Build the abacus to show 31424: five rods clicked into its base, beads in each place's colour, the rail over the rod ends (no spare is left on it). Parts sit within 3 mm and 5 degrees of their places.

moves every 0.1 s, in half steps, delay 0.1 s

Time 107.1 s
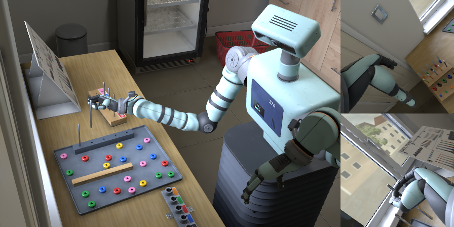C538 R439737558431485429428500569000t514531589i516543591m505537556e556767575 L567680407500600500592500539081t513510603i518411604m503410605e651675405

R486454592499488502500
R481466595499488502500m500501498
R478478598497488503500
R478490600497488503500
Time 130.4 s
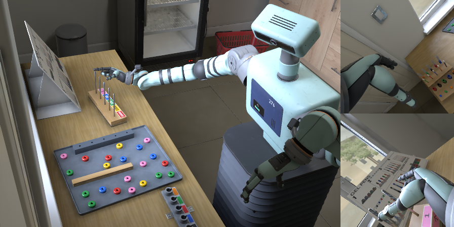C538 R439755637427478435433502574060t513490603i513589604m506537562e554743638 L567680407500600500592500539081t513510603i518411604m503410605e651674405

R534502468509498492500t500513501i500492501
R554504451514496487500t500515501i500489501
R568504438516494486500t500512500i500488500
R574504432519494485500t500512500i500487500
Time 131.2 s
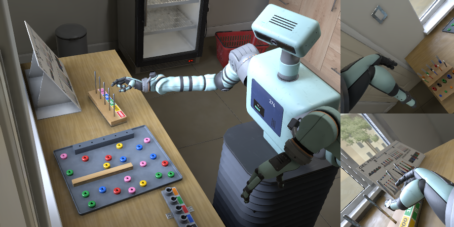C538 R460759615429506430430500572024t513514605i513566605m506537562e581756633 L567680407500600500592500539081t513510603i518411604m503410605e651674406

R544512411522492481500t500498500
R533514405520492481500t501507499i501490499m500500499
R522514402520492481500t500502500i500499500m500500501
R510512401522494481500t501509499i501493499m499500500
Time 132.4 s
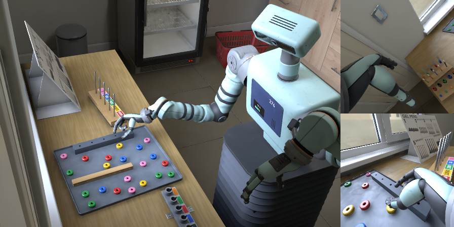C538 R467771555451561438421499562019t513517604i513562605m506536562e569770597 L567680407500600500592500539081t513510603i518411604m503410605e651674405

R494506457509498492500e462492481
R497502480504498495500e483496487
Re493498494
hold
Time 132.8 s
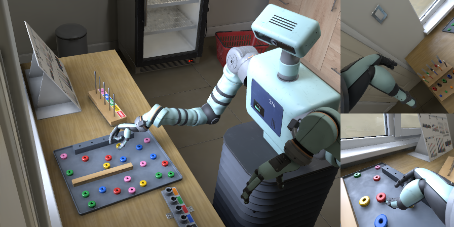C538 R465774542457570443420500560019t513517604i513562605m506536562e561769592 L567680407500600500592500539081t513510603i518411604m503410605e651674405

hold
hold
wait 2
R499498504
hold
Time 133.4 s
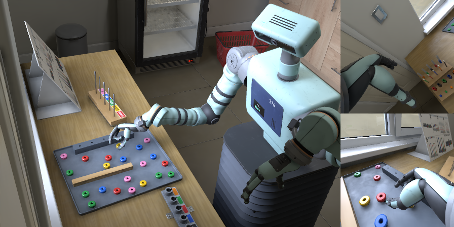C538 R464774542458571443420500560019t513517604i513562605m506536562e560769592 L567680407500600500592500539081t513510603i518411604m503410605e651674405

hold
hold
R491506487
R481516472
R478524469
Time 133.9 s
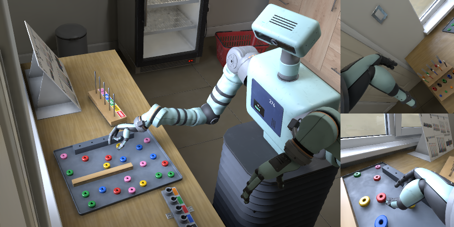C538 R463775541458571443420500559019t513517604i513562605m506536562e560769591 L567680407500600500592500539081t513510603i518411604m503410605e651674405

R480528474
R487526482499500502500
R494520492
R499510498
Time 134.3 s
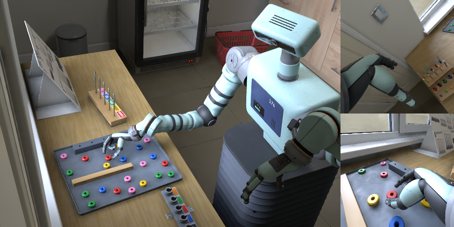C538 R459780535458571443420500560019t513517604i513562605m506536562e556768587 L567680407500600500592500539081t513510603i518411604m503410605e651674405

hold
R501498502
hold
Rt500503500i500499500
Rt500508500i500493500
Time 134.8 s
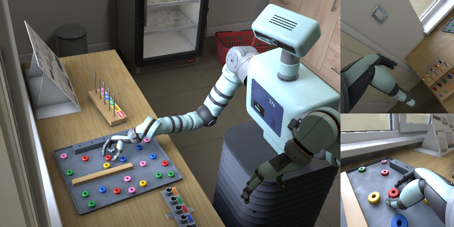C538 R459783534458571443420500559019t513517604i513562605m506536562e556768586 L567680407500600500592500539081t513510603i518411604m503410605e651674405

Rt500505500
Rt500504500i500497500m500500499
Rt500508498i500493498m500500497
Rt501513497i501489497
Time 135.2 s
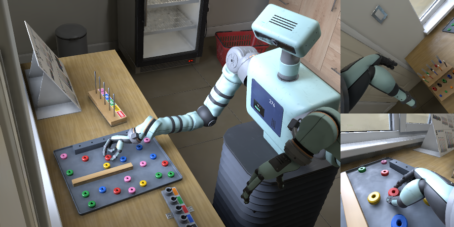C538 R459783534458571443420500559012t513522604i513558605m506537562e556768586 L567680407500600500592500539081t513510603i518411604m503410605e651674405

R501494502m500500497
R501476504t501512497i502488497m500500497e491498502
R502456509t501512497e489496501
R501440532500504500500m500500497e495498505
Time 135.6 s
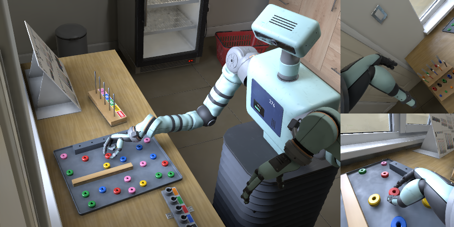C538 R459780534458571443420500560010t513524604i513556605m506537558e556768587 L567680407500600500592500539081t513510603i518411604m503410605e651675405

R505432555500508500500t501510497i501490498e499498510
R506432573500510500500t501509498i501492498m500500497e501500517
R507434579500512500500t501510497i501490497e499498518
R506436581500512500500t501511497i501488497m500500498
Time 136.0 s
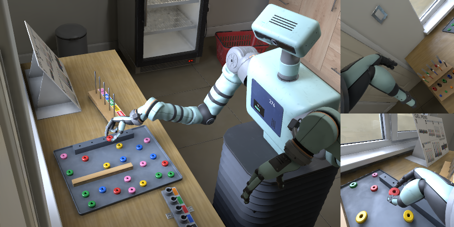C538 R460766547454571446423500564010t513524604i513557605m506537555e556767589 L567680407500600500592500539081t513510603i518411604m503410605e651674405

R506434581500512500500t501512497m500501498
R506434581500512500500
R506438583500510500500e483492516
R502446588500512500500e483490524
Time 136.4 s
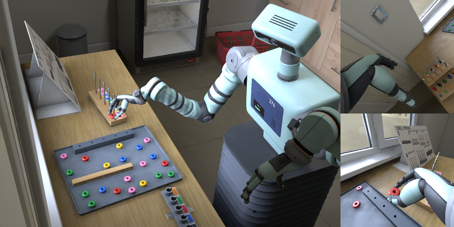C538 R461752564450570450429500570010t513524604i513556605m506538553e555767592 L567680407500600500592500539081t513510603i518411604m503410605e651674405

R499456591500512500500e484490527
R496470595500512500500e489490532
R493482591502512501500t500510497i502490497e493490538
R492492573502508501500t500506499i501494499
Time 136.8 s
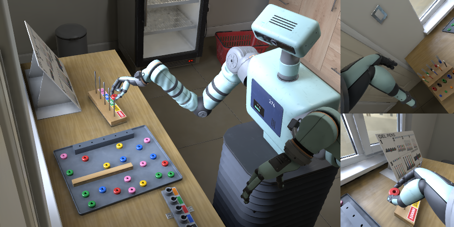C538 R460744584446570454435500576010t513524604i513556605m506538553e552765598 L567680407500600500592500539081t513510603i518411604m503410605e651675405

R495498548500506500500t500504499i501495499m500500501
R497500524
hold
Rm500500501
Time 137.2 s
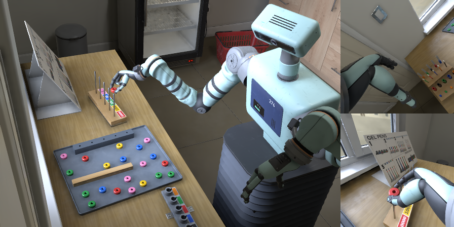C538 R458744593444571456438500578011t513523604i513557605m506538553e552764603 L567680407500600500592500539081t513510603i518411604m503410605e651675405

hold
hold
hold
R501504498
R499510496
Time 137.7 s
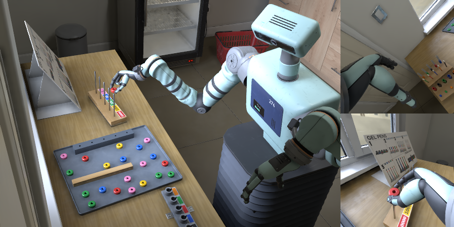C538 R459744593444571456438500579011t513523604i513557605m506538554e552764603 L567680407500600500592500539081t513510603i518411604m503410605e651675405

R501516498
R502522501
R501536502
R501552502
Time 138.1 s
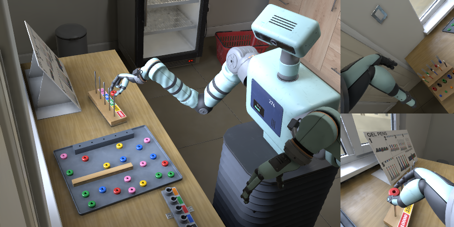C538 R458747592444571456438500579011t513523604i513557605m506538554e554765603 L567680407500600500592500539081t513510603i518411604m503410605e651675405

R502568501
R501580502e540508513
R501580502e536506512
R501572502t501507498i501494498e529506506
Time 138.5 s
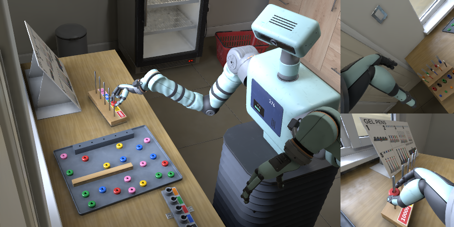C538 R458763592445571456438500579011t513523604i513557605m506538554e562767605 L567680407500600500592500539081t513510603i518411604m503410605e651674405

R502552501t501508498i501492498
R502530501t500507498i500494498m500500499
Rt500505499i500495499
Rm499500500
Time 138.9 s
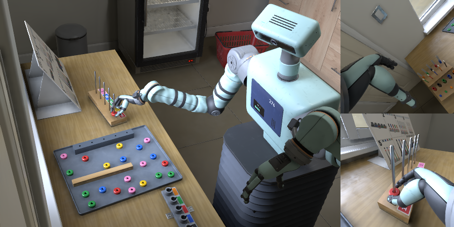C538 R458775592444571456438500578011t513524604i513557605m506538554e567768606 L567680407500600500592500539081t513510603i518411604m503410605e651674405

R501498502m500500501
hold
Rt500504499i501496499
Rt500501500i500499500
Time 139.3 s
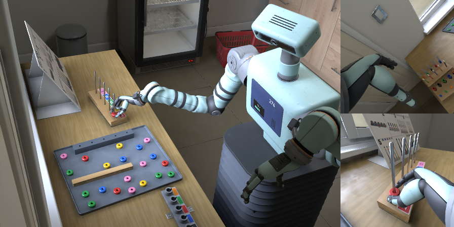C538 R458776592444571456438500579011t513523604i513557605m506538554e567768606 L567680407500600500592500539081t513510603i518411604m503410605e651674405

R502498501t500499500i500501500m500500499
R502500501t500499500i500501500
R505500504t500498500i500502500
R519494514t500497500i500502500
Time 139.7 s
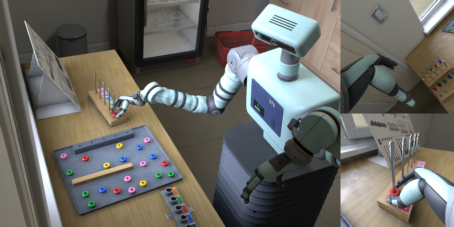C538 R458776592444571456438500579013t513522604i513558605m506538554e567768606 L567680407500600500592500539081t513510603i518411604m503410605e651674405

R536484521500498500500t500497500i500503500
R551464502500488500500t500496500i500502500m500499504
R560448473500478500500m500499506e533494530
R563462445500472500500m500499506e533496522
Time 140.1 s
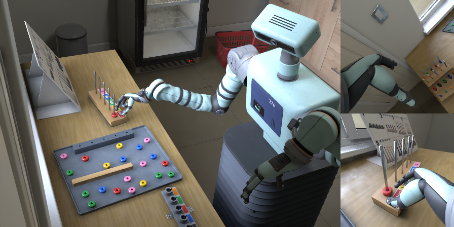C538 R464774594445571455437500578017t512520604i513561605m506538554e573768609 L567680407500600500592500539081t513510603i518411604m503410605e651674405

R563488426500472500500m500500505e537500508
R560508419498472499500t500499500
R557518418498472499500
R557522418498474499500
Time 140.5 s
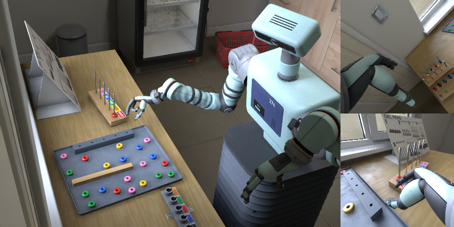C538 R479769579456571445422499562019t512517604i513562605m506536561e582768612 L567680407500600500592500539081t513510603i518411604m503410605e651674406

R553522422498474499500
R542516439498480499500m500500501
R528510460500486500500
R514506481
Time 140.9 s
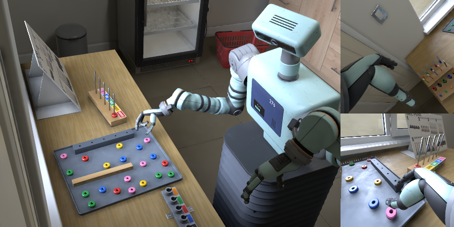C538 R490773563466571438412500548020t512517604i513562605m506537562e589769609 L567680407500600500592500539081t513510603i518411604m503410605e651674406

R505500495
R502498501498498499500
hold
hold
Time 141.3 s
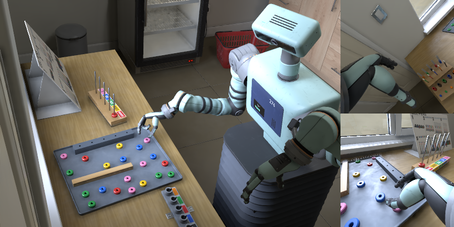C538 R492774560468571437411500545020t512517604i513562605m506536562e590769609 L567680407500600500592500539081t513510603i518411604m503410605e651674406

R494506486
R485516467e482508476
R482524462e478508475
R485528467e481506486
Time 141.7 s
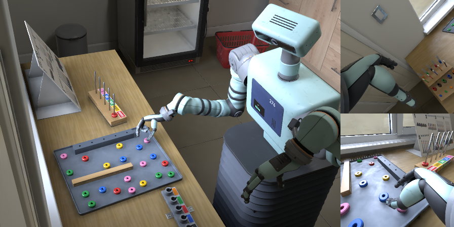C538 R490776556468571437411500545020t512517604i513562605m506536562e588769606 L567680407500600500592500539081t513510603i518411604m503410605e651674406

R491524479e487502494
R496520491
R499512498
hold
